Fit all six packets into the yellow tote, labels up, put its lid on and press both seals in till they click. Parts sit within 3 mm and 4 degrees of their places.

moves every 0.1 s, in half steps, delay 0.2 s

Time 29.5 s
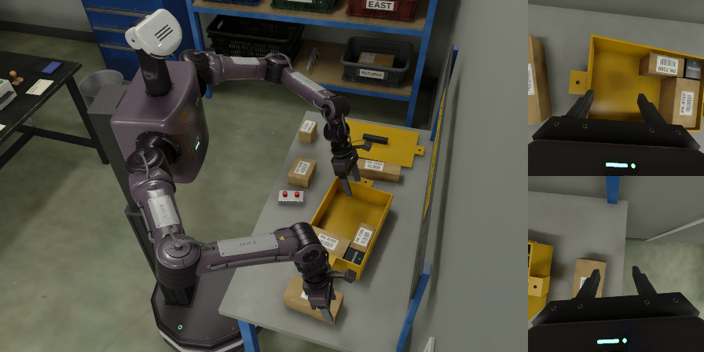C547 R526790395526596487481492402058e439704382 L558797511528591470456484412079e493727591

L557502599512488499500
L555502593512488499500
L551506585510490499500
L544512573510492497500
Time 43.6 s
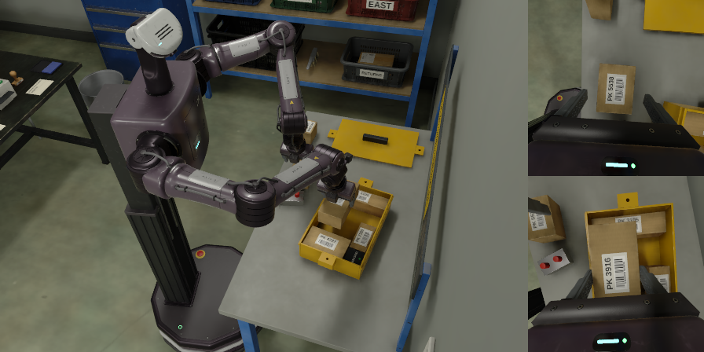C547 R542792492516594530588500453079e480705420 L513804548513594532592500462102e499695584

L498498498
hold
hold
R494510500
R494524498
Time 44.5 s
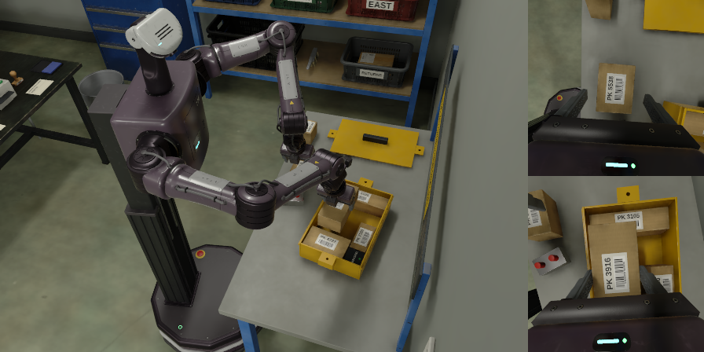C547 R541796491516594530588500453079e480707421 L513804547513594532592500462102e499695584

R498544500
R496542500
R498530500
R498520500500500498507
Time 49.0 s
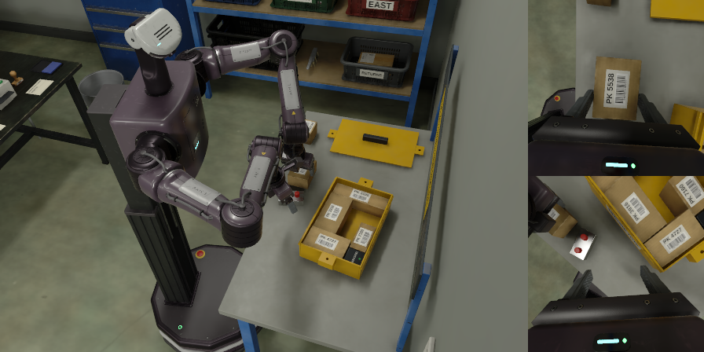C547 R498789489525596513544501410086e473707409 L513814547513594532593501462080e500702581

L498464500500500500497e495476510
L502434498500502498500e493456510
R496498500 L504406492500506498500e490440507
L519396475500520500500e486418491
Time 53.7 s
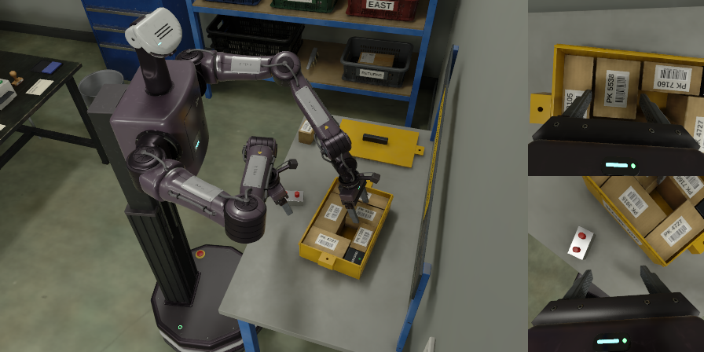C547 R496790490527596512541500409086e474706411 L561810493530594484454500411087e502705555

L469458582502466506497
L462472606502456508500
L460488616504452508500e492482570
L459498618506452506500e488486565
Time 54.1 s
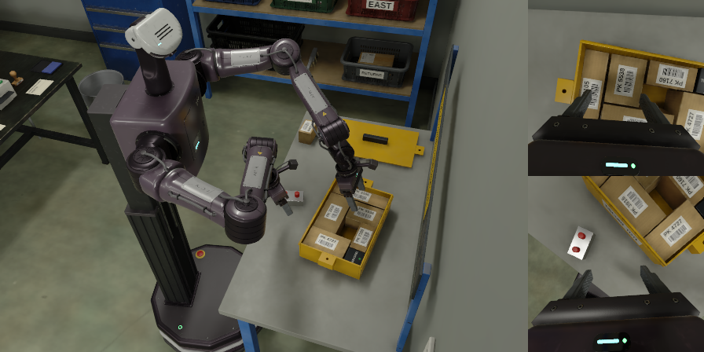C547 R496790489527596512541500409086e474706411 L558800502530595489465500406087e502698565

L459500618506452504500
L460498616506450502500
L460498616506450502496
L460500616506452500500
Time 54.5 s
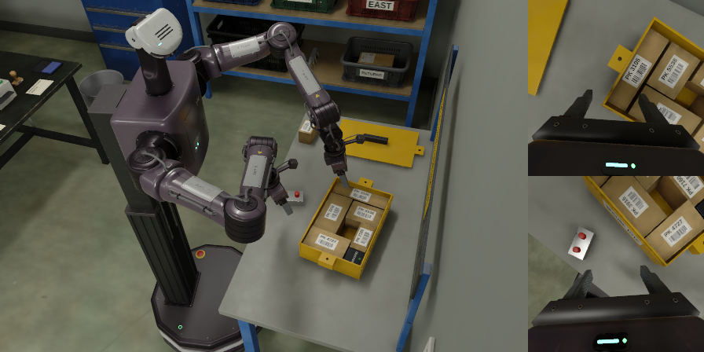C547 R496790490527596512541500409086e474706411 L551799524528596500496501400084e499695582

L460500616506452496500e472514567
L458498616506452494500e468518566
L458498614506452494500e464514562
L460498614508452492500e465506552
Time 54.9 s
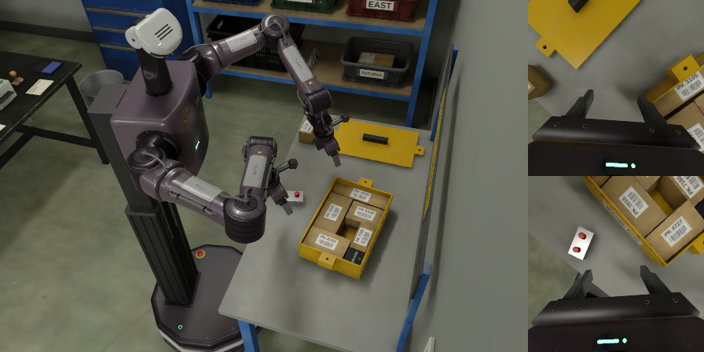C547 R496790490527596512541500409086e474706411 L541799553525596515538505408080e493696598

L460498614508452492497e459504554
L460496612507454490500e457506552
L462498606509456488496
L464500600509460488500
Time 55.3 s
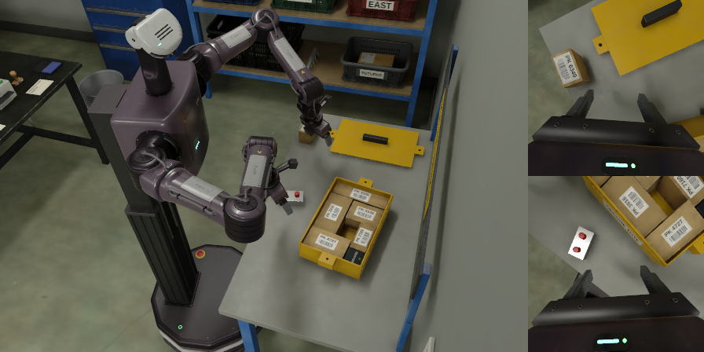C547 R496790490527596512541500409086e474706411 L533799578522593529569506428080e484697612

L467502590507464488500
L474508567507472490500
L482514541504482494500
L491510518502492496500
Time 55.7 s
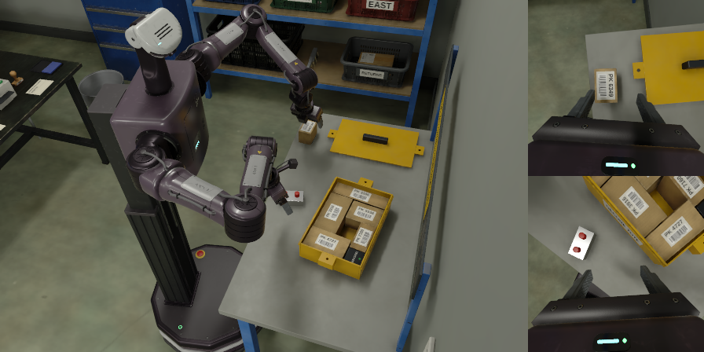C547 R496790490527596512541500409086e474706411 L525799600519590540588502453076e473700623

hold
L498498498
hold
hold
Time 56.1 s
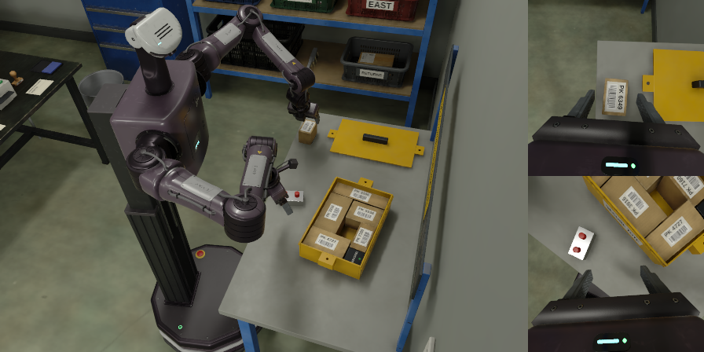C547 R496790490527596512541500409086e474706410 L523801606519588543592500460076e470701625

hold
L498496498
L498496496
hold
hold
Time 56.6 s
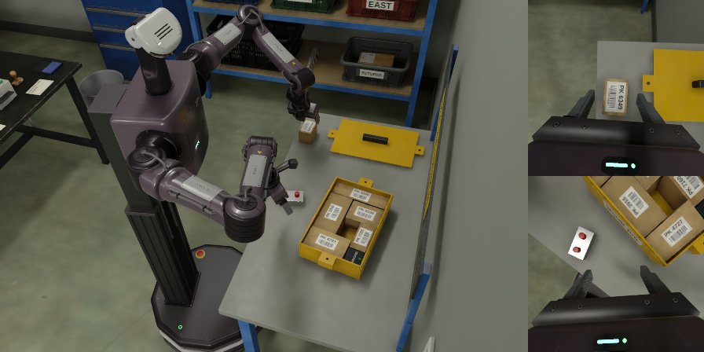C547 R496790490527596512541500409086e474706411 L523801606519588543592500460076e470701625

hold
L498520498
L498542498
L496546500
L498536498500500500474
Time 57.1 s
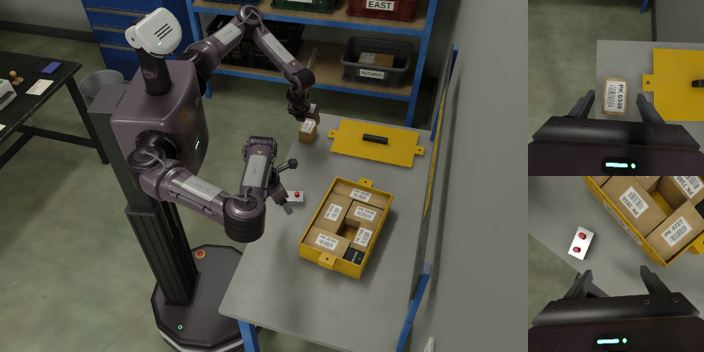C547 R496790490527596512541500409086e474706411 L523802606519588543592500460076e471701624

L498518498e506516496
L496504498
hold
hold
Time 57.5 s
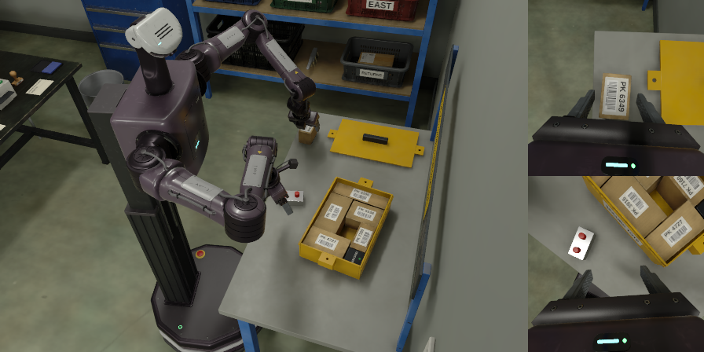C547 R496790490527596512541500409086e474706411 L523811606519588543592500460076e474705623

hold
L500494500
L500472500
L498444496
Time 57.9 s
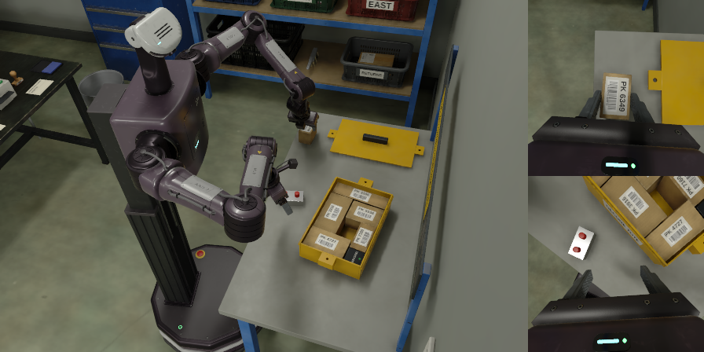C547 R496790490527596512541500409086e474706411 L523811606519588543592500460052e473705623

L499412490500506500500
L503394476500516500500
L513408443502540500500
L523438409502564500500e513476489
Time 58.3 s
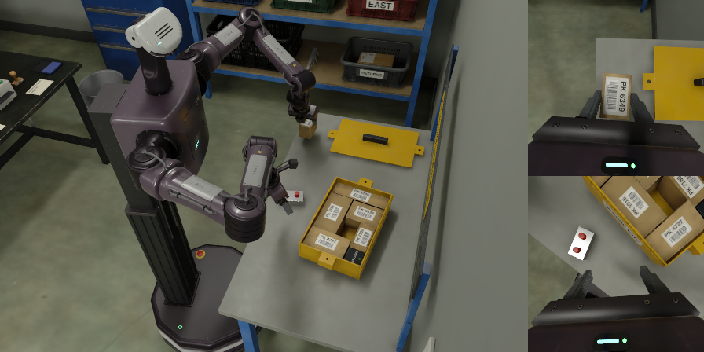C547 R496790490527596512541500409086e474706411 L523803605519589543591500460052e470702625

L530466390502576500500e519482485
L531484384500580500500e519490485
L529494381498582500500e517492487
L525496381498582500500e521500485
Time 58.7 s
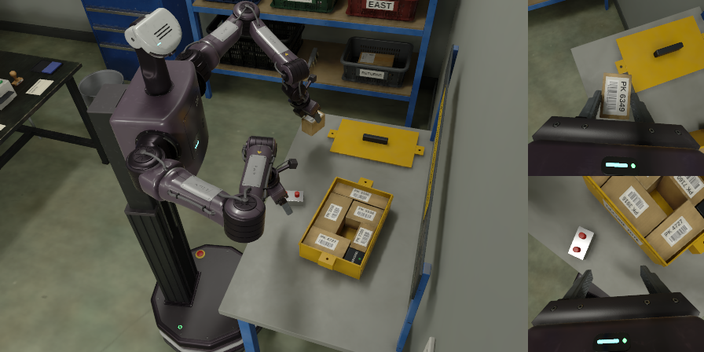C547 R496790490527596512541500409086e474706410 L528786588535588531566500425052e470698625

L523498379500582500500e525502481
L523500379500582500500e527498477
L523498379498582500500e530496474
L523498379498582500500e534496468
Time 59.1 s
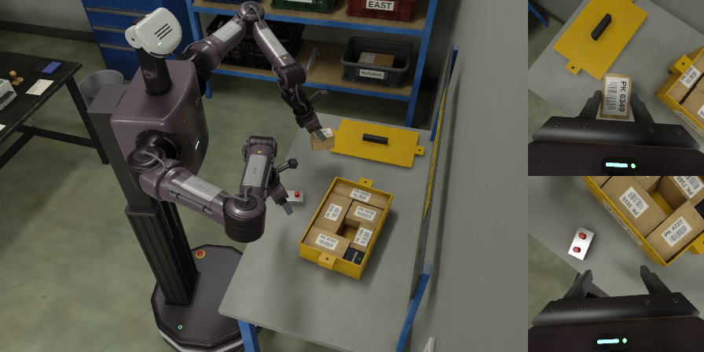C547 R496790490527596512541500409086e474706411 L534785565546589508517501401052e474697622

L521498379498582500500e542496456
L519498381498582500500e547496447
L517498381498582500500e552496435
L515498383498582500500e554494421
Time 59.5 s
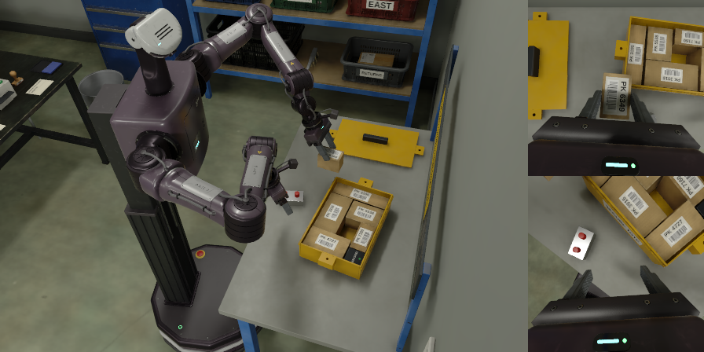C547 R496790490527596512541500409086e474706411 L539785539542589480456501410052e482695614

L514498385498582500500
L514498387498580500500
L512496387498580500500
L512498391498580500500
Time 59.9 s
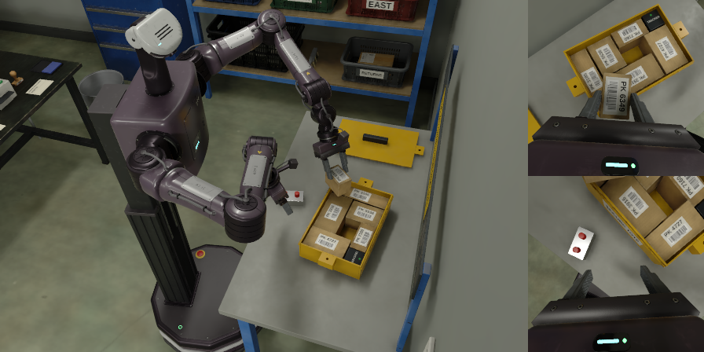C547 R496790490527596512541500409086e474706411 L543786513522589459412500453052e493694598

L512500396500578498500
L509504408500570498500
L506508430498552500500
L504512456498534500500
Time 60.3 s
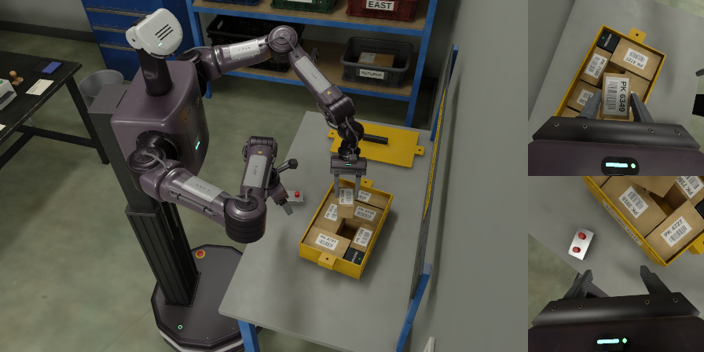C547 R496790490527596512541500409086e474706411 L547786486490589455402499519052e501694569

L501508482498516498500
hold
hold
hold
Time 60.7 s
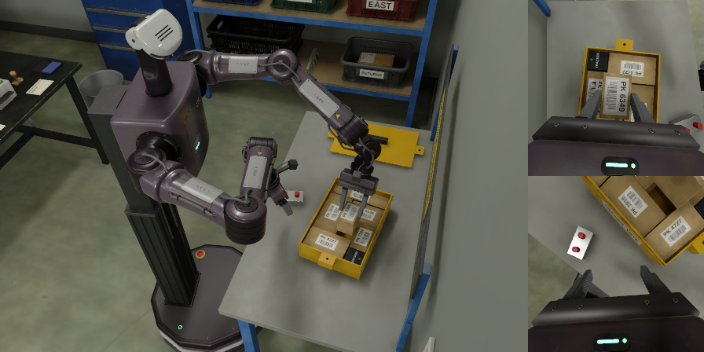C547 R496790489527596512541500409086e474706411 L548788475478588459412500547052e500699549

hold
hold
L496500504
hold
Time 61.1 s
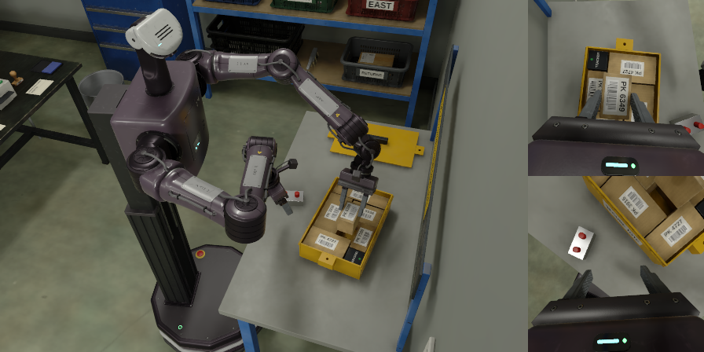C547 R496790490527596512541500409086e474706411 L549788475478588458411500546052e500699549

hold
hold
hold
L498510504500502500500
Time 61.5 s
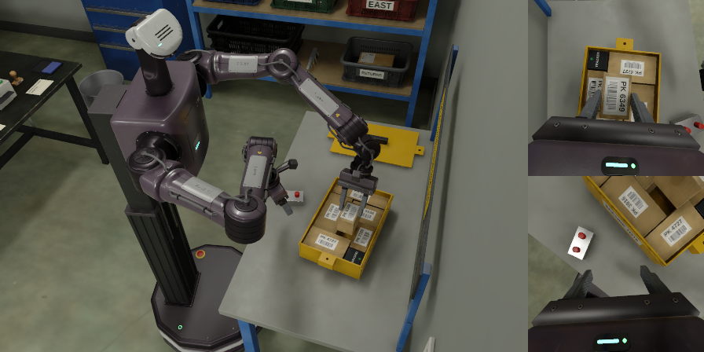C547 R496790490527596512541500409086e474706411 L548788476478588458411500546052e501699549

L498522506
L496534506
L498540504
L496544502
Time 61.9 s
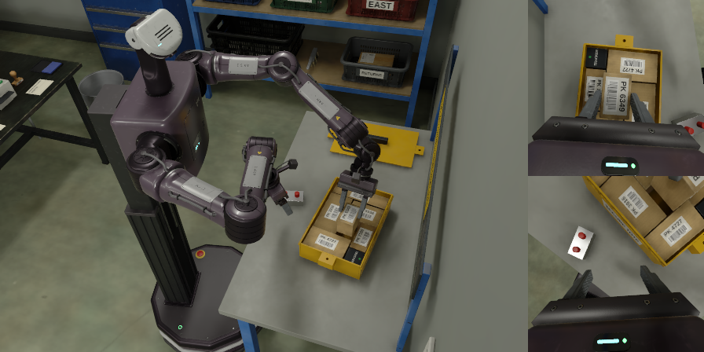C547 R496790489527596512541500409086e474706411 L549792476478588458412500547052e500700549

L496544502
L496540502
L498536502
L498526504
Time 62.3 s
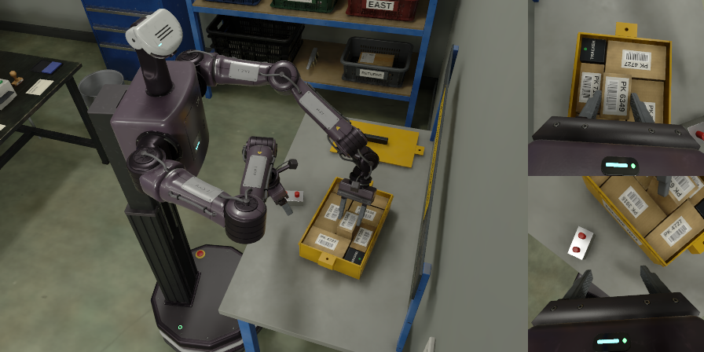C547 R496790489527596512541500409086e474706411 L548802476478588459412500547052e500707546

L496518504500500500506
hold
L496500502
hold
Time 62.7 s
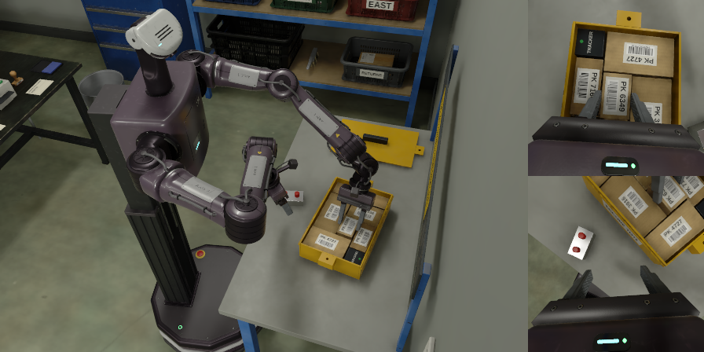C547 R496790489527596512541500409086e474706411 L549808476478588459412500547052e499712544

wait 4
L496498504
hold
hold
L496472504
L499446512502496500500
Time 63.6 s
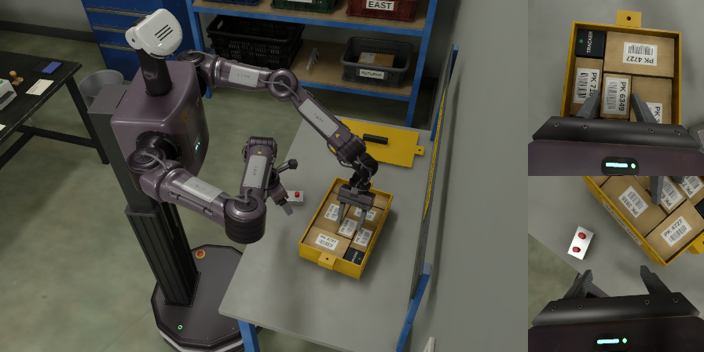C547 R496790489527596512541500409086e474706411 L549808476478588458412500547058e499712544

L515446551508480500500
L527462594514462501497
L538480616514454499500
L539494622514452499500
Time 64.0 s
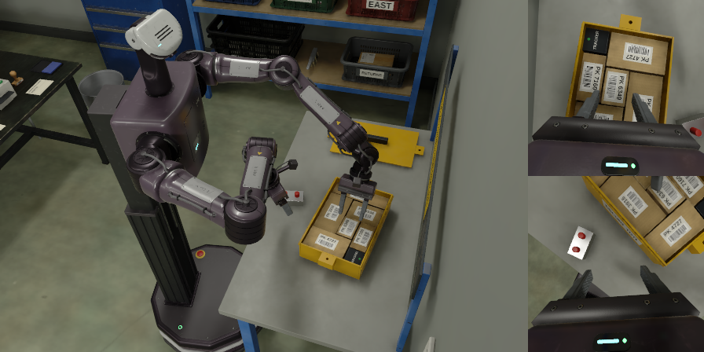C547 R496790489527596512541500409086e474706411 L550800480480589460409499541058e501705550

L539502620512450501500
L539502618510450499500
L539502618508450496500
L539502620506450496500
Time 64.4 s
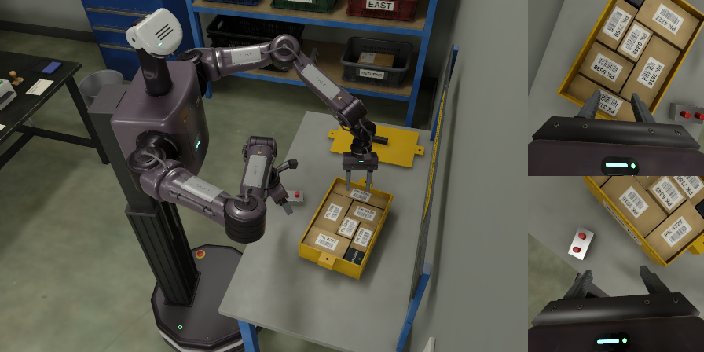C547 R496790490527596512541500409086e474706411 L559798506495593464400497505055e502699569

L541502620504448496497
L541502620502448496500
L539502618500450494500
L539502618498450492495
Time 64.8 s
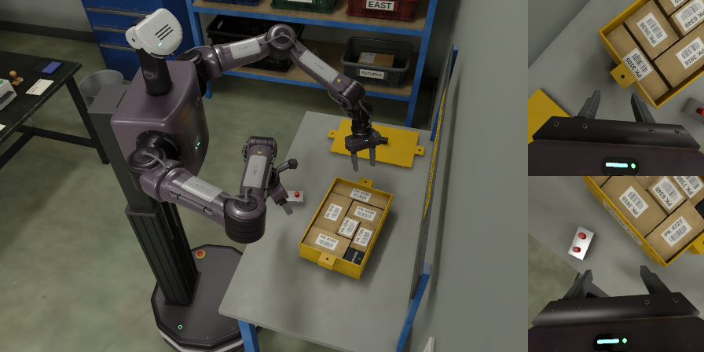C547 R496790490527596512541500409086e474706411 L570799536512595470408500462055e499699585

L539502618496448492500
L539500618496450492500
L538500612494452492500
L538502608492454492500
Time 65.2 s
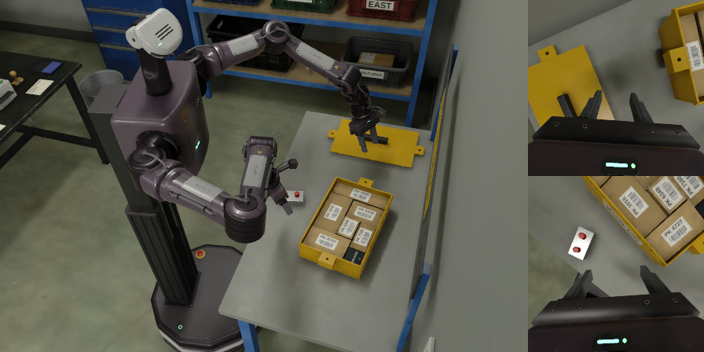C547 R496790490527596512541500409086e474706411 L579799563528593476429503429050e494702598

L534506600490458491500
L529512588491464489500
L517526557494476494500
L507534526498488496500
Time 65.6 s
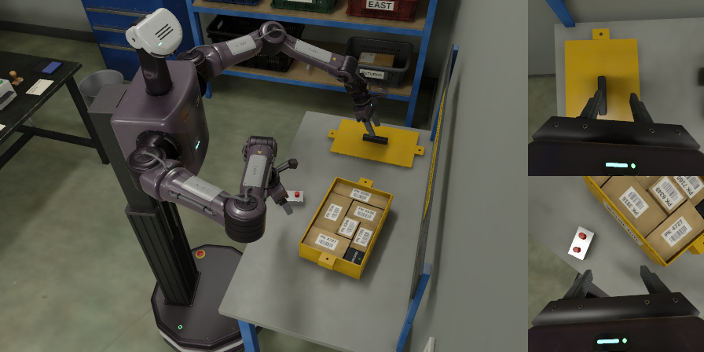C547 R496790490527596512541500409086e474706411 L588801586540590482457501410050e490707605

L502522504
hold
L496496498500500500500
hold
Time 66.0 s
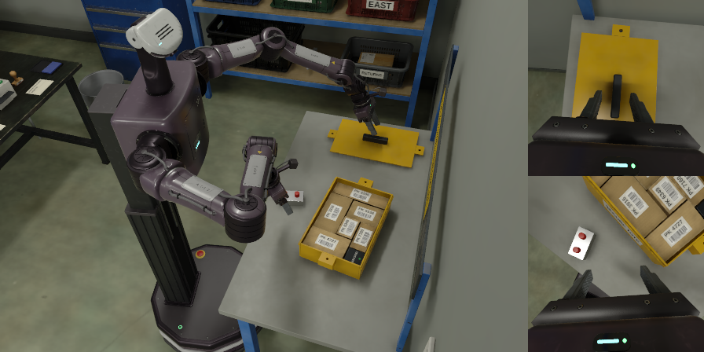C547 R496790490527596512541500409086e474706410 L590807592544588483465500406050e489712605

hold
hold
hold
L496496496
L496496494
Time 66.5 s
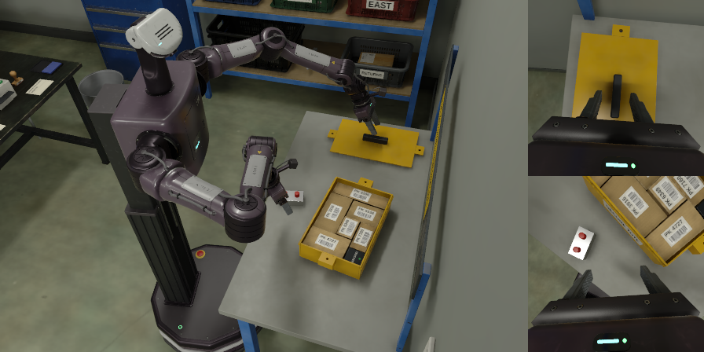C547 R496790490527596512541500409086e474706411 L590807592544588483465500406050e490712605

hold
hold
hold
L498516498
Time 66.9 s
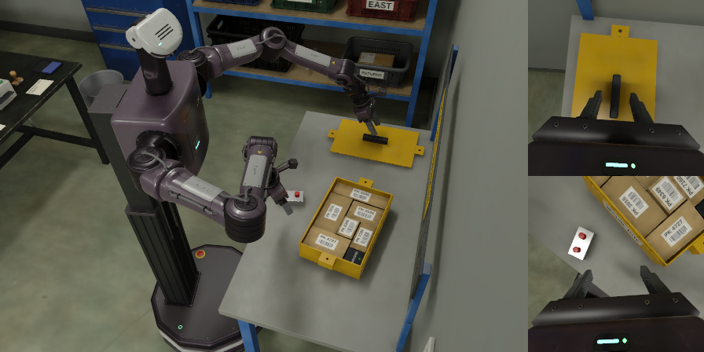C547 R496790490527596512541500409086e474706411 L590807592544588483465500406050e490712605

L498534496
L496546496
L496546498
L496540500
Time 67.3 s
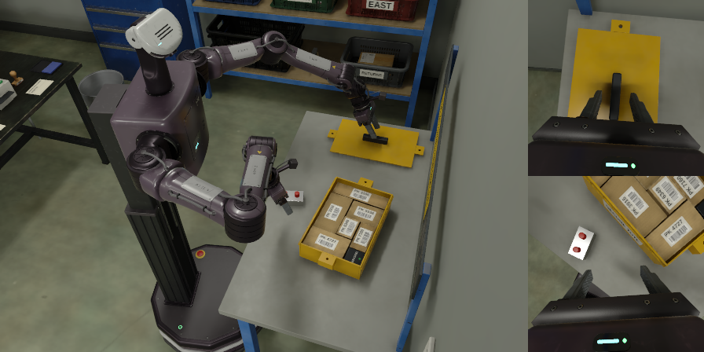C547 R496790490527596512541500409086e474706411 L590812591544588483464500407050e490715603

L496526498500500498460
L496510498500500498460
L494502498500500500460
L496496498
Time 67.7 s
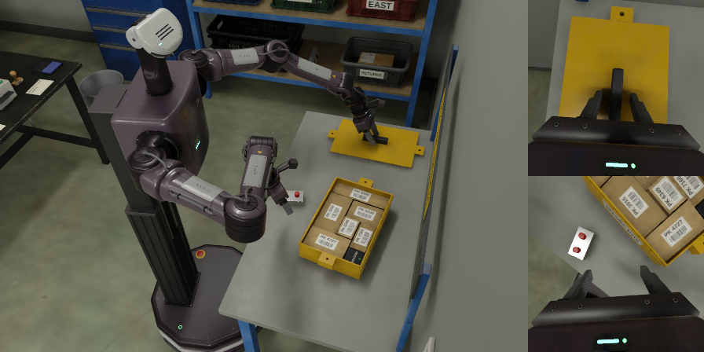C547 R496790490527596512541500409086e474706411 L590820591544588483464500407050e491721599

L496496498500500500460
L496496500500500500470
hold
hold
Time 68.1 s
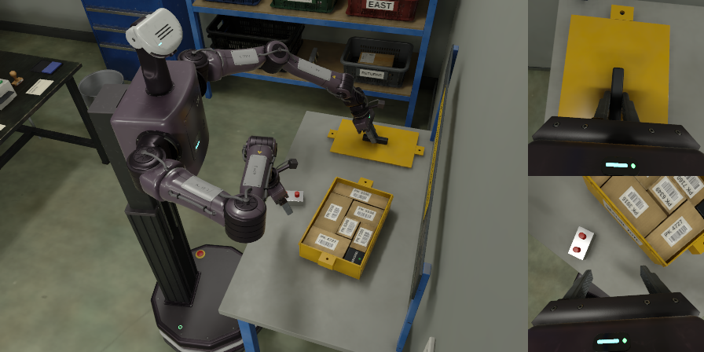C547 R496790490527596512541500409086e474706411 L590820591544588483464500407020e492721599

L496492500
L496470500
L498440496
L495404488500504498500
L487386475500510500500
L475402441500524500500e493436518
